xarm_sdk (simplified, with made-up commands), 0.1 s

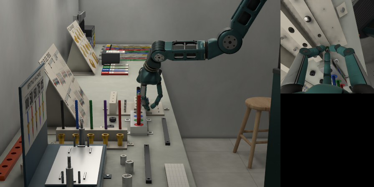R 379 346 39, 0 0 -100, -100 -8 0, 14, tips 0 -15 153, 13 8 153, -14 8 152. Base. Camera -1227 1226 564, 86 -45 -25, -46 -89 1
arm.set_servo_cartesian([379.1, 346.5, 39.4, -180.0, 0.2, -85.5])
arm.set_gripper_position(81)
arm.move_thumb(0.0, -15.0, 152.6)
arm.move_index(13.3, 7.7, 152.5)
arm.move_middle(-13.6, 7.9, 152.4)
base.move(0.0, 0.0, 0.0)

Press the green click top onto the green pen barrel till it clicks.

arm.set_servo_cartesian([379.0, 346.5, 37.7, -180.0, 0.3, -85.5])
arm.set_gripper_position(30)
arm.move_thumb(0.0, -9.9, 152.6)
arm.move_index(8.7, 4.6, 152.5)
arm.move_middle(-10.3, 6.3, 152.3)
base.move(0.3, 0.0, 0.0)
